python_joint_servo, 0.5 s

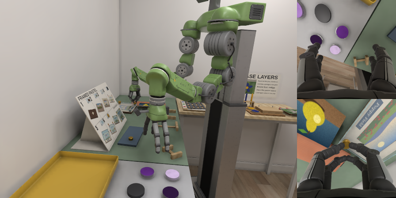R joints 39 6 27 77 128 135 69, 423 -490 54, 2 -7 -100, 93 36 0, 9, tips 19 -11 145, 18 14 145, -18 5 142, -18 -5 142. L joints 31 -23 76 61 63 -152 133, 410 395 139, 0 0 -100, 17 -98 0, 126, tips 18 74 147, 18 -74 147, -18 -74 147, -18 74 147. Torso joints 738. Base. Camera 549 1036 478, -16 -95 -26, -99 15 4
right.servo_j([0.689, 0.097, 0.479, 1.337, 2.229, 2.353, 1.196])
right.gripper.move(0.009)
right.move_thumb(0.019, -0.011, 0.145)
right.move_index(0.018, 0.014, 0.145)
right.move_middle(-0.018, 0.005, 0.142)
right.move_ring(-0.018, -0.005, 0.142)
left.servo_j([0.534, -0.402, 1.329, 1.071, 1.105, -2.649, 2.316])
left.gripper.move(0.126)
left.move_thumb(0.018, 0.074, 0.147)
left.move_index(0.018, -0.074, 0.147)
left.move_middle(-0.018, -0.074, 0.147)
left.move_ring(-0.018, 0.074, 0.147)
torso.move(0.738)
base.move(0.000, 0.000, 0.000)

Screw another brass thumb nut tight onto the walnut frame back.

right.servo_j([0.688, 0.139, 0.373, 1.394, 2.126, 2.435, 2.071])
right.gripper.move(0.000)
right.move_thumb(0.019, 0.009, 0.134)
right.move_index(0.018, -0.020, 0.126)
right.move_middle(-0.018, -0.017, 0.129)
right.move_ring(-0.018, 0.016, 0.129)
left.servo_j([0.530, -0.402, 1.333, 1.067, 1.105, -2.651, 2.321])
